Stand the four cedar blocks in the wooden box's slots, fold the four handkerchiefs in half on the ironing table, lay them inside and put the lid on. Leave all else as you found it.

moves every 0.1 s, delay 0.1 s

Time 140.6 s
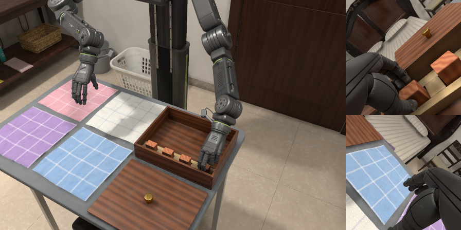C542 R426679476501600498469498405081t513490603i518589604m503590605r489590602l476588586e393632565 L528698412488597479546524585028t512481605i520441606m505441605r492467556l482467550e544638511

R500518507e510514504
hold
R500501502500500500500
hold
hold
hold
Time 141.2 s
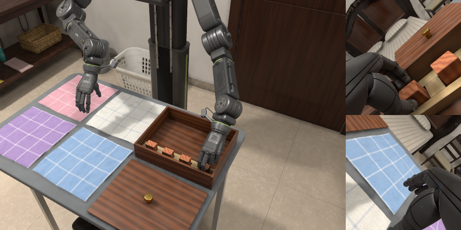C542 R426686478500600500467500405081t513490603i518589604m503590605r489590602l476588586e395635566 L528698412488597479546524585028t512481605i520441606m505441605r492467556l482467550e544638511

hold
R499498503
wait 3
Rt500501500i500499500m500499500r500499500l500499500 L500493502
R500501502t500506501i500494501m500493500r500493500l500495503 L500488502
R500502502t500512501i500489501m500488500r500488500l500492504 L500481503
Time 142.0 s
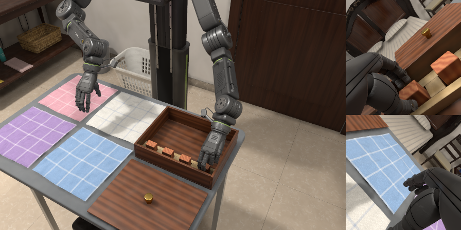C542 R426686478500600500467500405081t513491604i518588605m503589605r489589602l476587586e394635566 L528697412488597479546524585028t512481605i520441606m505441605r492467556l482467550e545638511

R500502502t500515501i500486501m500488500r500488500 L498477506
R499503501t500513500i500488500m500488500r500488500l501492503 L495472511
R499504501t500511500i500489500m500488500r500488500l501492502 L491471517
R500505501t500505500i500499500m500498500r500494500l500492502 L483474522
R500505502t501518498i500492499m500495499r500495500l500492501 L475481526502501500500
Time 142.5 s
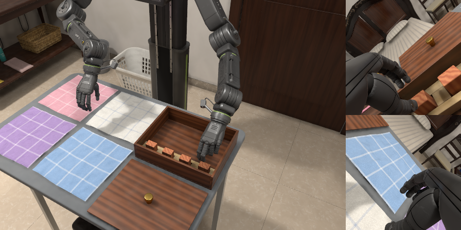C542 R426687478500600500467500405048t513510605i518569606m503570605r490569602l477574591e395636567 L526687416489597479546524585028t512481605i520441606m505441605r492467556l482467550e555639518

R500505502t500503500i500497500m500496500l500495500 L467489527503502499500
R499506502t501512498i500492499m500494499 L462495527504503498500
R499506501t499494500i500501500m500498500 L460499527504503498500
R499506501 L459500527504503498500
R500505501 L460500527504503498500
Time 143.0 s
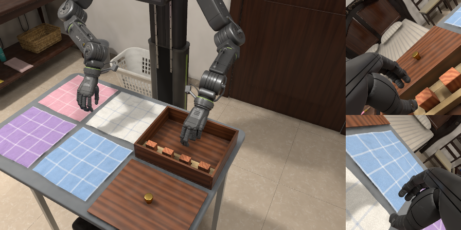C542 R425690478500600500467500405035t513518604i518564605m503565605r490566602l477568592e396637567 L511683427491598483549519585028t512481605i520441606m505441605r492467556l482467550e556643523

R500505502i500501500 L460499527504503498500
R500505502 L460499527504503498500
R500505502 L459499526504503498500
R500505501 L459500526504503497500
R500505501 L460500526504503497500
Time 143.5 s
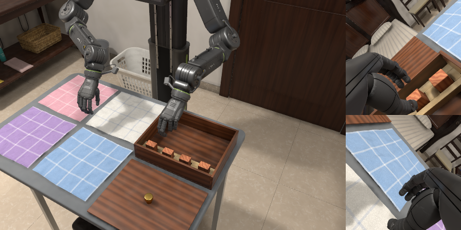C542 R426693478500600500467500405041t512513604i518566605m503566605r490566602l477568592e397638567 L491684440494599491554511583028t512481605i520441606m505441605r492467556l482467550e551647524

R500506501 L460500527504503498500
R500506502 L460499527504503498500
R500506502 L460499527504503498500
R499505502 L461501526504503497500
R499505501 L465506523503503498500
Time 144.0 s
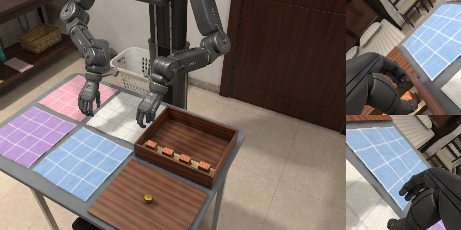C542 R426696478500600500467500405041t512513604i518566605m503566605r490566602l477568592e398639567 L473684452498600497558504581028t512481605i520441606m505441605r492467556l482467550e541651524

R499505501 L472513519503502498500
R500505501 L480520513
R500504502 L487525509
R500503502 L493525506
R500502502 L496523504
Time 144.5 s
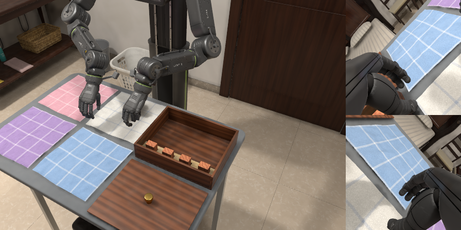C542 R426698478500600500467500405041t512513604i518566605m503566605r490566602l477568592e399639567 L464692457500600500559500580028t512481605i520441606m505441605r492467556l482467550e535654526

R500501501 L497518503
R500501501 L498513503
L499508502
hold
hold
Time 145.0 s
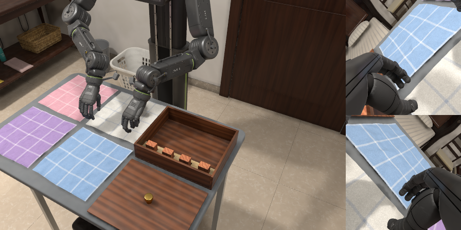C542 R426699478500600500467500405041t512513604i518566605m503566605r490566602l477568592e399640567 L463699458500600500559500580028t512481605i520441606m505441605r492467556l482467550e534656527

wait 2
Lt500503500i500496500m500498500r500500501
Lt500512501i499486501m500490501r500501511l501501503
Lt500522500i498478500m499480501r498491533l501500521
Lt501525498i497478498m498479501r497464544l498480538
Li498486498m498480499r498444532l493451533
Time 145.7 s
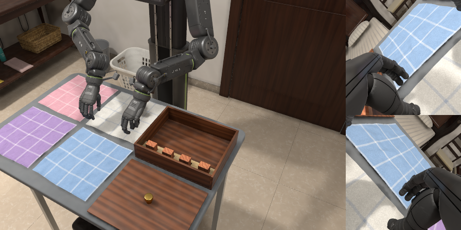C542 R426699478500600500467500405041t512513604i518566605m503566605r490566602l477568592e399640567 L463699458500600500559500580060t512497606i519423607m505426607r491465580l483469564e534656527

Lt500510498i499492498r499454512l493448513
Lt500504499i500496499r501480500l497468498
Lr500492499l500486494
Lt500493501i500503500m500502499r500501499l501512503
R500500501 L500500501t500487502i500509501m500508500r500508499l501510504
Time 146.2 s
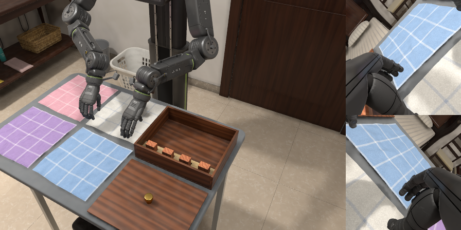C542 R426699478500600500467500405041t512513604i518566605m503566605r490566602l477568592e399640567 L463699458500600500559500580081t513510603i518411604m503411606r489412603l477415587e534656527

R500502501 L500502501t500485501i500513501m500512500r500511500l500510503
R500504502 L500504501t500488500i500512500m500512500r500512500l499503500
R500506502 L500506502t500490500i500511500m500512500r500512500l499501499
R500507502 L500507502500501500500t500495500i500509500m500511500r500510500l499498499
R499508502499500500500 L499507502t500495500i500505500m500505500r500505500l499497498
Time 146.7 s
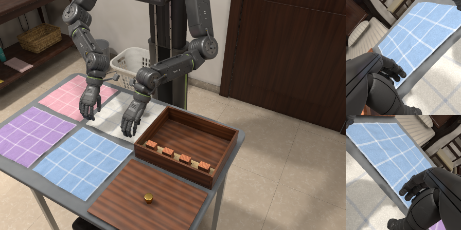C542 R426701478500600500467500405041t512513604i518566605m503566605r490566602l477568592e400640567 L464701458500600500559500580050t513491605i518430605m503428605r489430602l478432594e533656528

R499508501 L499507501499501501500t500500499i500500499m500500499r500502500l499498498
R500508501 L500508501t500495500i500502500m500501500r500501500l499500498
R500508501 L500508501t500499500i500501500m500503500l500495498
R500507502499500501500 L500508502t500497500i500502500m500501500l500500499
R500507502 L500508502t500491499i500505500m500503500
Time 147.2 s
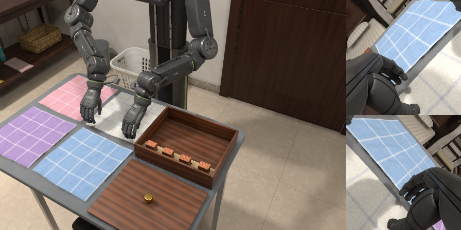C542 R426705478500600499467499405041t512513604i518566605m503566605r490566602l477568592e402642568 L464705458499600499560501580041t513487604i518434605m503433605r489433602l477429592e533656528

R499508502 L500508501t500501500i500501500m500501500
R500508502 L500507501t500503500i500499500
R500506501 L500506501
R500505501 L500504501t500502500
L500503501
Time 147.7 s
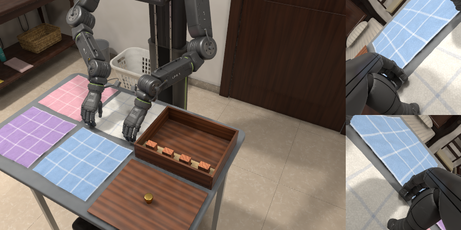C542 R426709478499600499467498405041t512513604i518566605m503566605r490566602l477568592e404642568 L464709458499600499560502580040t513487604i518435605m503434605r489434602l477432591e532657529

R500501502499500500500
hold
hold
hold
R499500501 L500500501
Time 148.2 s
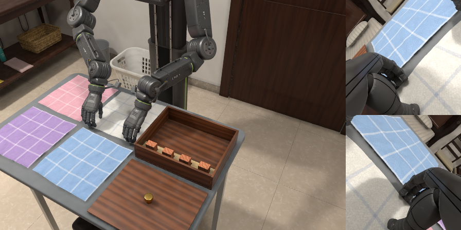C542 R426709478499600498467498405041t512513604i518566605m503566605r490566602l477568592e404643568 L464709458499600499560501580041t513487604i518434605m503434605r489434602l477432591e532657529

L500501501
R500501501 L500502501
L500502502
L499502502
R500500502 L499502502
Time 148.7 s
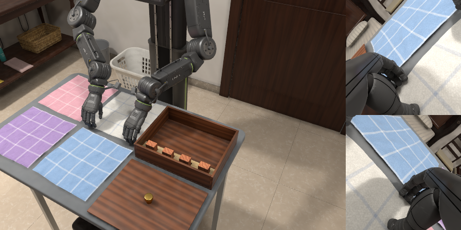C542 R426710478499600498467498405041t512513604i518566605m503566605r490566602l477568592e404643568 L464710458499600499560502580041t512487604i518434605m503434605r489434602l477432591e532657529

R500501502 L500502501
R499501501 L500502501
hold
hold
hold
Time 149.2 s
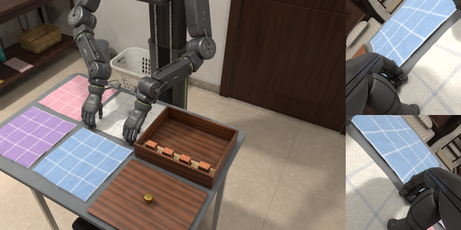C542 R426710478499600498467498405041t512513604i518566605m503566605r490566602l477568592e405643568 L463711458499600499560501580041t512488604i518434605m503435605r489434602l477432591e531657529

hold
R500500501
R500501501 Lt501499501
R500502501
R500502501
hold
Rt501500501
Rt501499501
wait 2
Rt501505500i500495500m500496500r500495500l500495500 Lt501494499i500505500m500505500r500505500l500506500
hold
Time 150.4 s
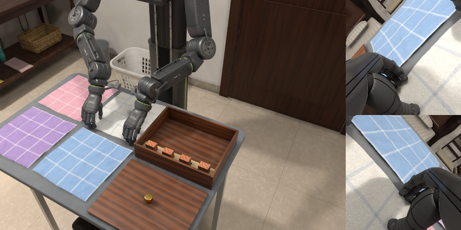C542 R426710478500600498467498405040t512513604i518566605m503565605r490566602l477568592e405643567 L463710458499600499560501580040t512487605i518435605m503434605r489434602l477432591e531657529

Ri500495500m500496500r500495500l500495500 Li500505500m500505500r500505500l500506500
Rt501505500i500496500m500496500r500495500l500495500 Li500505500m500505500r500505500l500505500
Ri500496500m500496500r500495500l500495500 Lt500495500i500505500m500505500r500505500l500505500
Rt501505500i500496500m500496500r500495500l500495500 L500503500i500505500m500505500r500505500l500505500
Rt501506500i500496500m500496500r500494500l500495500 Lt500495500i500505500m500505500r500505500l500505500
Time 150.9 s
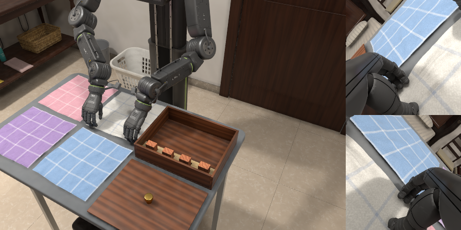C542 R426710478500600498467498405032t512514605i518558605m503558605r490558602l477559592e405643567 L464710458499600499560501580030t512485604i518443605m503443605r489442602l477442592e531657529

Ri500496500m500496500r500495500l500495500 Lt500499500i500505500m500505500r500505500l500505500
R499502500t501508499i500496500m500496500r500494500l500495500 Li500505500m500505500r500505500l500505500
Ri500496500m500496500r500494500l500495500 L500503501i500505500m500505500r500505500l500505500
Rt501503499i500495500m500496500r500494500l500495500 L500503501i500506500m500505500r500505500l500505500
Rt501502500i500495500m500496500r500494500l500495500 Li500507500m500505500r500505500l500505500
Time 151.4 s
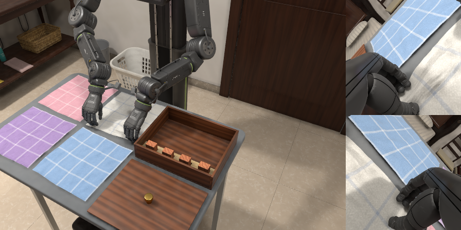C542 R426710478500600498467498405022t512517604i518551605m503552605r490548603l477550592e405643567 L463710458499600499560502580023t512486605i518449606m503451605r489451602l476451592e531657529

Ri500495500m500496500r500494500l500495500 Li500508499m500505500r500505500l500505500
Ri500495500m500496500r500494500l500495500 L501503502500500500500i500502499m500505500r500506500l501505500
Ri500495500m500496500r500494499l500495500 Lm500505500r500506500l501505500
Ri500494500m500496500l501495500 Lm500505500r500506500l501505500
Ri500494499m500495500l501496500 L501503502t500496500i500502500m500502500r500503500l500503500
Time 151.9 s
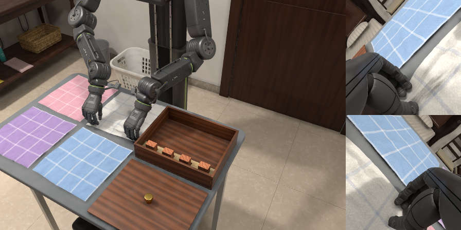C542 R426710478500600498467498405017t512517605i518545606m503546605r489539602l476543592e405643567 L463710458498600498560502580016t512484604i518452606m503458605r489459603l477458592e531657529

Ri500494498m500495500r500499500 Lt502481496i499509497m500503498r500502499
Rm500495500 Lt503467489i499517493m501507496
Rt500505500i500499500 L500503501t505460482i499521490m501510494r500501500
Rt502520496i499496498m500498498 Lt504470485
Rt504534488i498488494m501495496 L500502501t504470484i500518491m500510495
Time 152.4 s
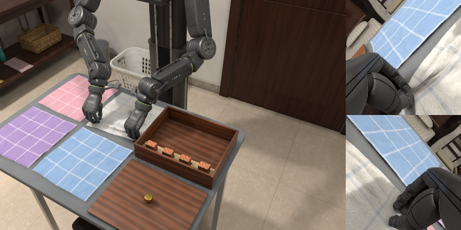C542 R426710478500600498467498405009t512518605i518539604m503540605r489538602l477540592e405643568 L464711458498600499560502580000t514470602i516458604m504462604r489462602l477460592e531657529

Rt505540480i498483490m501492494 L500503501t503470484i499520490m501510495
R500501501t505530484m500493497 Li499521490
R500501501t501495503i500503501m499502502 Lt503469483i498521489
R500502501t501498504i500501501m499500502 L499503502t503468483
R500500501t501501502 L500499501t503467482i497522488
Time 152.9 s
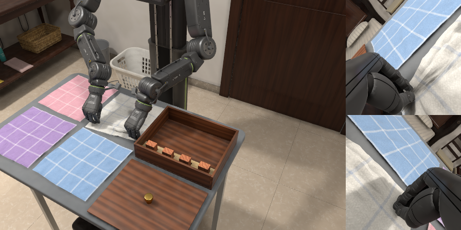C542 R426711478499600498467498405000t512532603i517539604m504538604r489538602l477540592e405643568 L464711458498600498560502580000t515470603i517459605m503464604r489462602l477460592e531657529

Rt501504501
Rt501505500 L499500500
Rt501506500
R499502501t501508499 Lt503467482
Rt502512496i500496498m501497498
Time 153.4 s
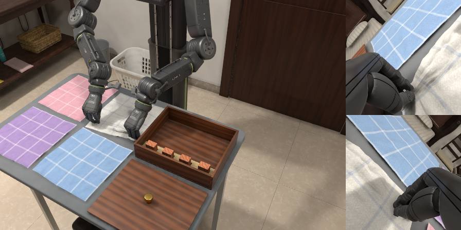C542 R426710478499600498467498405000t511534606i518540605m503539606r489538602l477540592e405643568 L464710458498600499560502580000t515469603i518459605m503464604r489462602l477460592e531657529

Rt504522490i499489495m501494496 Li496523487
R499500501t503515493i499495498m500499498r499504501l498504501
R499497501t502497499i501510502m500510501r498515502l497511502
R499495501t502480500i502524501m498526502r498526501l499525500
R499494501t502476500i501526500m500525500r500524500l501521500
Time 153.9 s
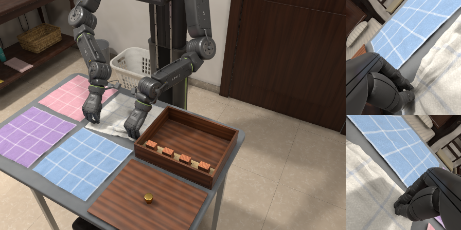C542 R426710478499600498467498405006t512531604i518548607m502550607r487552604l474552594e405643568 L463710458498600499560502580000t515469603i518458605m503464604r489462602l477460592e531657529

Rt501481500m501516499r501514499
R500498500500501500500i500509499m502507499r502506499l502507499
Rl501504499
hold
hold
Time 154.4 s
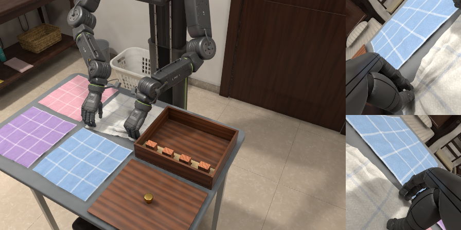C542 R426709478499600498467498406043t513512604i518567605m504567606r489567603l477568592e405643568 L463710458498600499560502580000t515469603i518458606m503464604r489462602l477460592e531657529

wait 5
R500501501
R500502501
R500503501
R500503501
hold
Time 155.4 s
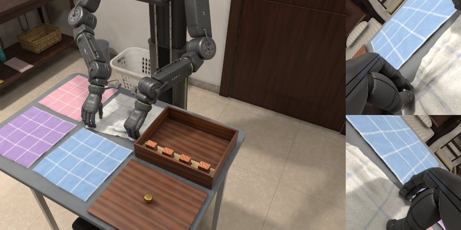C542 R426710478499600498467498406043t513512604i518567605m504567606r489567603l477568592e405643567 L463710458498600499560502580000t515469603i518458606m503464604r489462602l477460592e531657529

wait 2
R500500501
R500501501
R499502501
hold
Rm499500499
R500502501
Rt500501500
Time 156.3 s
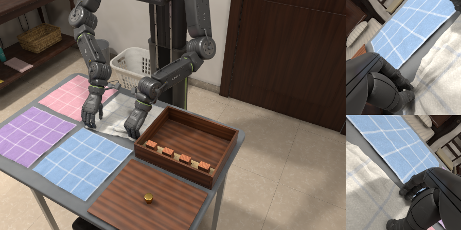C542 R426710478499600498467498406043t512511604i518567605m503567605r489567603l477568592e406643567 L464710458498600499560502580000t515468603i518458606m503464604r489462602l477460592e531657529

hold
hold
R499502501
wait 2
Rt500504500i500496500m501497500r500496500l500498500
Rt500505500i500495500m501496500r500495500l500497500
Ri500495500m500496500r500494500l500496500
R499503501i500495500m500496500r500494500l500497500
Rt500505500i500495500m500496500r500494500l500496500
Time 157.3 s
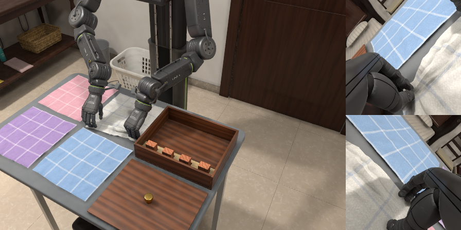C542 R426710478500600498467498406038t512512604i518562605m503563605r489561603l477565592e406643567 L464710458498600499560502580000t515468603i518458606m503464604r489462602l477460592e531657529

R499502501i500495500m500496501r500494500l500496500
Rt500501500i500494500m500496501r500494500l500496500
Ri500494500m500495500r500494499l500496500
Ri500494500m500494500r500494499l500495500
Ri500493500m500494500r500494500l500495500
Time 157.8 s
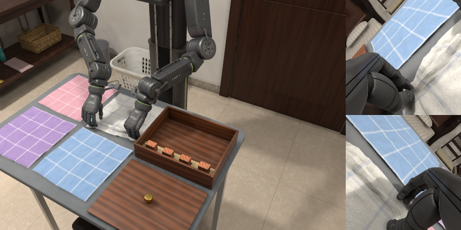C542 R426710478499600498467498406032t512511604i518556606m503555605r489551602l477558592e406643567 L464710458498600499560502580000t515468603i518458606m503464604r489462602l477460592e531657529

Ri500492499m500495500l500494500
Ri500497499m500494500r500495500l500494500
Rm500494500r500494500l500494500
Rm500494500r500494500l501494500
Rm500494499r500494500l501494500
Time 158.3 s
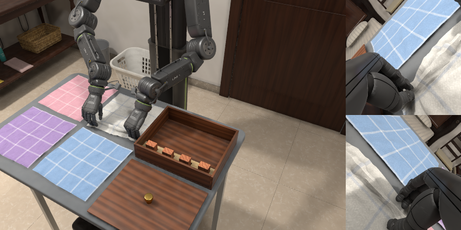C542 R426710478499600498467498406025t512513604i518553606m503548606r489543602l476550592e406643567 L464710458498600499560502580000t515468603i518458606m503464604r489462602l477460592e531657529

Rm500494500l500494500
Rm500495500l500494499
Rm500495500l500495499
Rt501514499i499495499m500498499r500502500l501500500
Rt502529493i499487496m501495497l500501500
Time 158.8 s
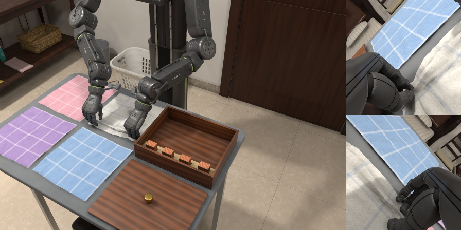C542 R426710478499600498467498406020t512513604i518552605m503540605r489539602l477541591e406643567 L464710458498600499560502580000t515468603i518458606m503464604r489462602l477460592e531657529

Rt504541485i499481492m501491495r500501500
Rt504535484i499482492m501490495r500498500l500498500
R500501501
Ri498485493m501490495
R500502501t504527485i498484492
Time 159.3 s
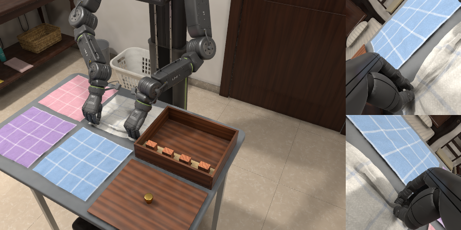C542 R426711478499600498467498406000t514532602i518542604m503537604r489538602l477540592e406643567 L464710458498600499560502580000t515468603i518458606m503464604r489462602l477460592e531657529

Rt504528485i498483492
hold
Rt504529484i498483491
Ri498482491
R499503502
hold
Rt504530483
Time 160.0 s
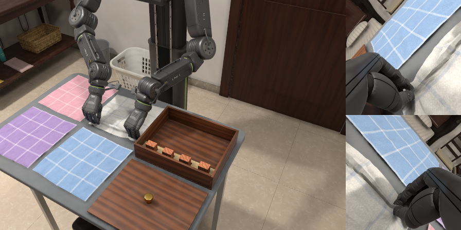C542 R426711478499600498467498406000t513532602i518541605m504537604r489538602l477540592e406643567 L464710458498600499560502580000t515468603i518458606m503464604r489462602l477460592e531657529

Ri498482490
hold
R500502502 L500499501
R500499502 L501496502499500501500
R500495504499500500500 L502492503498500501500
R502489505498500501500 L502486505497500502500
R503483508496500501500i498481490 L504482509497500502500
R504480510496500502500 L505479512496500502500
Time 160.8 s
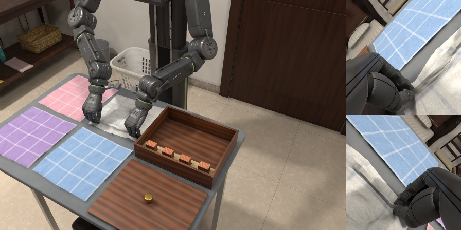C542 R426709478499600496467496406000t513532602i517541605m504537604r489538602l477540592e403644569 L464707459497600496560505580000t515468603i518458606m503464604r489462602l477460592e535657531

R506479512495500501500 L507478514496500503500
R507480514496500501500t504530483 L508480515496500503500
R507482515496500501500 L509482517496500503500
R508484517496500502500 L509484519496500503500
R509486518495500502500 L510486521496500503500
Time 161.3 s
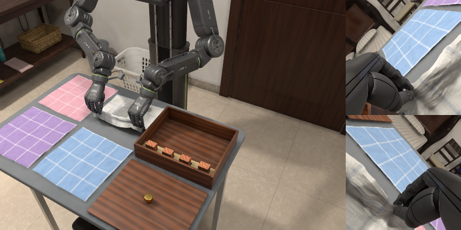C542 R429700484496599490467489406000t514532603i518541605m504537604r489538602l477540592e398646575 L467698465492599490560512579000t515468603i518458606m503464604r489462602l477460592e543658537

R511487520495500502500e492504511 L511488522497500502500
R511490521496500501500 L512490523497500502500
R511492521496500501500 L512493523497500502500
R511496521496500501500 L511496523496500503500
R510497519496500502500 L510498521496500503500
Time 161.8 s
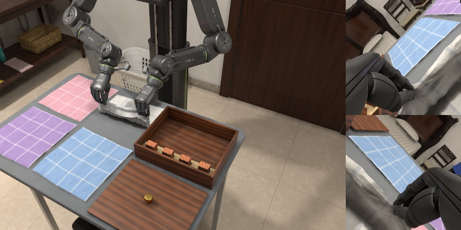C542 R434695493494598482467481408000t513532603i518541605m504537605r489538602l477540592e395648580 L473694475488598484559520578000t515468603i518458606m503464604r489462602l477460592e552658546

R509499517496500501500 L509500518
R507501513497500501500 L507501514498500501500
R504501509 L505501510499500501500
R502501505
hold
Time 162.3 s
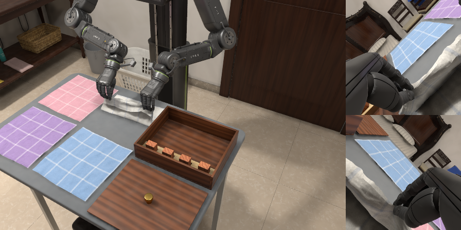C542 R437695498492597478467477408000t514532603i518541605m504537605r489538602l477540592e395651584 L476694480486597481558524578000t515468603i518457606m503464604r489462602l477460592e556658552

hold
hold
hold
R502499505499500500500 L502500505499500500500
R504500509498500501500 L504502509498500501500
R506502513496500501500 L506504515497501502500
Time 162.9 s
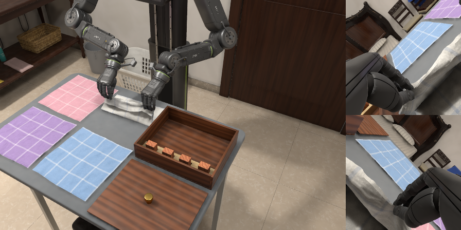C542 R438695499492597477467476409000t514532603i518541605m504537605r489538602l477540592e395651585 L477694482485597480558524578000t515468603i518457606m503464604r489462602l477460592e557658554

R508504516495500502500e500505509 L508506518496501502500
R509508518495500502500 L509509520496500502500
R509511517496500502500 L509511519496500503500
R507514515496500501500 L508514518496500503500
R506516514496500501500 L508516516496500503500
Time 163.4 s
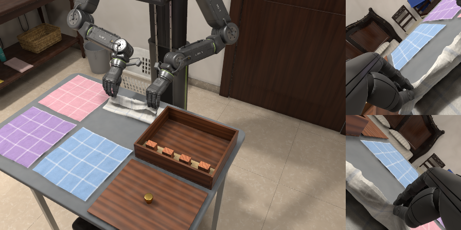C542 R442699505489595471468469410000t514532603i518541605m504537605r489538602l477540592e397654589 L481699489481595475558531575000t515468603i518457606m503464604r489462602l477460592e561657564

R506517512495500502500 L507517514496500503500
R505517510495499502500 L506517511496500502500
R504514507 L504515509497500502500
R502511505498500501500 L503512506
L501507504499500501500
